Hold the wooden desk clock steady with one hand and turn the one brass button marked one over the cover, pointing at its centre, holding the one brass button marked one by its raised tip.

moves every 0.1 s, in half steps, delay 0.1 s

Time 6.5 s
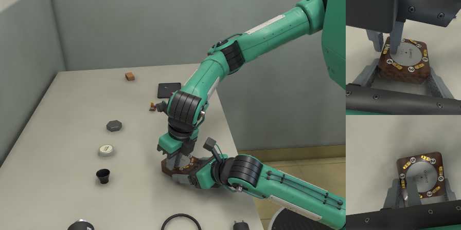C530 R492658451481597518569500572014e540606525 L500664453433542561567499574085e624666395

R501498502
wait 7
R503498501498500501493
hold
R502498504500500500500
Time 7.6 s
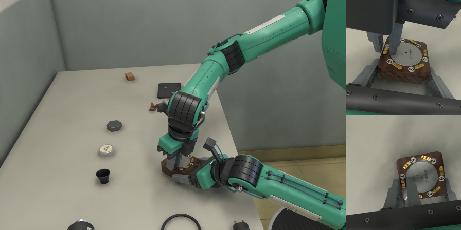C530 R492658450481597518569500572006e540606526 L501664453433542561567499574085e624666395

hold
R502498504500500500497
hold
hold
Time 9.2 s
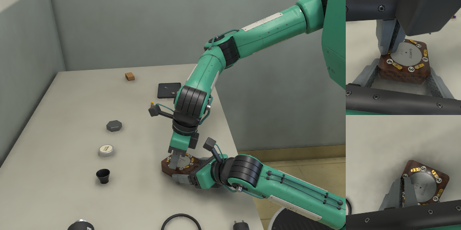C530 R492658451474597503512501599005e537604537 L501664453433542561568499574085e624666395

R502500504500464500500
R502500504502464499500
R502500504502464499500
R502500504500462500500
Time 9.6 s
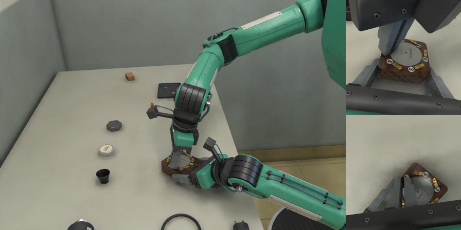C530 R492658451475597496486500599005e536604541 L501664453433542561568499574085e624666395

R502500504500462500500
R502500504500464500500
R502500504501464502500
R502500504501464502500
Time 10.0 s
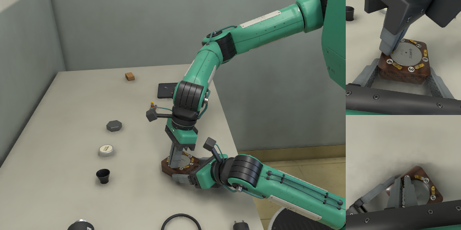C530 R492658451476597489460500591005e536603545 L501664453433542561568499574085e624666395

R502500504500464500500
R501500502500464500500
R501500502500466500500
R501500502500470500500
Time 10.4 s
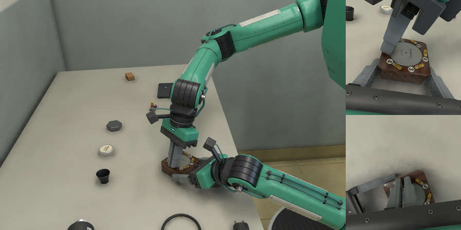C530 R492658452480597483437500578005e535602547 L501664453433542561568499574085e624666395

R501500502500476500500
R501500502500482500500
R501500502500490500500
hold
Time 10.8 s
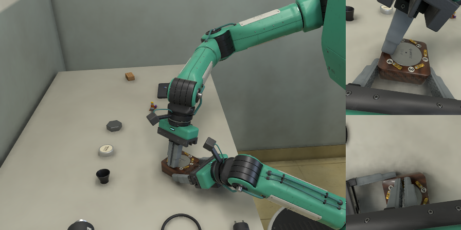C530 R491658452483597481427501569005e535602548 L501664453433542561568499574085e624666395

hold
R501500502501500502510
R501498502500500500509
R501496502 L501498502500500500525
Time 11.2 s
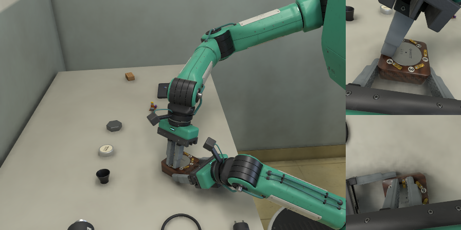C530 R492658452482597481427500568014e535602548 L501664453433542561568499574085e624666395

R501486502
R501470502 L503498501
R500448504
R496434506501500502540 L505494498
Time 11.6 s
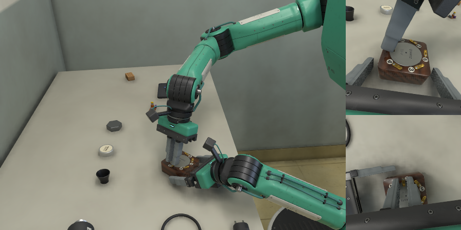C530 R491652452483597481427501568014e534599549 L501664453433542561568499574110e624666395

R493430510500500500540 L518476486
R490432511500500500539 L533456475
R489438514 L542442466
R489448514 L542434466
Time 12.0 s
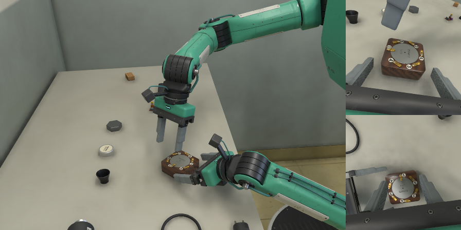C530 R489638454482596481427500568060e533592550 L506656448433542561567499574110e627665391

R490462513 L535442471
R493476510 L524456481
R496488506 L514476492
hold
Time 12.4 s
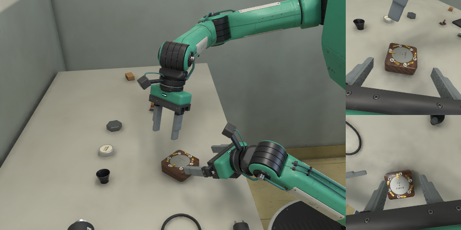C530 R487633456482597481427500568060e532589551 L511647444433542561567499574110e629664386

hold
L501498502
hold
hold
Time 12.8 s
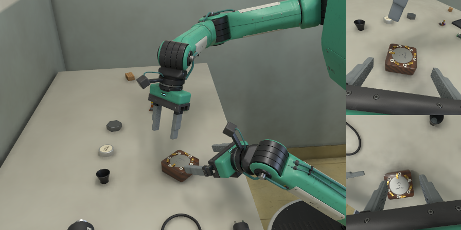C530 R487633456482597481427500568060e532589551 L511647444433542561567499574110e629664386

hold
hold
hold
hold
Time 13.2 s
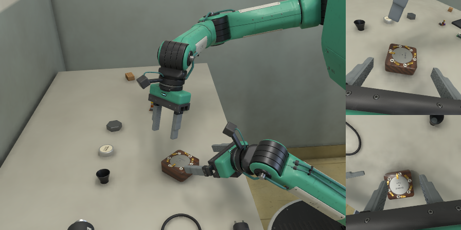C530 R487633456482597481427500568060e532589551 L511647444433542561567499574110e629664386

done
